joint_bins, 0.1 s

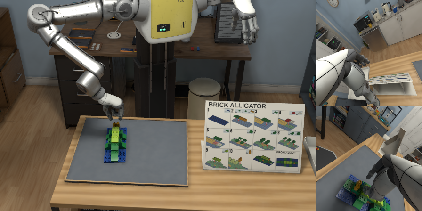R joints 13 96 -52 132 98 -25 -47, 368 -377 116, 1 0 -100, 32 95 1, 12, tips 15 30 133, 19 71 137, 7 46 77, -11 45 69. L joints 99 59 -61 125 80 -96 87, 577 97 553, 0 0 -100, -100 0 0, 104, tips 9 10 133, 25 -112 135, 6 -113 135, -11 -113 131. Torso joints 829. Base. Camera 1781 -711 1222, -76 29 -58, 36 93 1

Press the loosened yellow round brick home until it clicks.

128 128 128 128 128 128 128 35 128 129 129 127 127 128 128 128 128 128 128 128 128 128 128 128 128 128 128 255 128 128 128 128 128 128 128 128 128 128 128 128 128 128 128 128
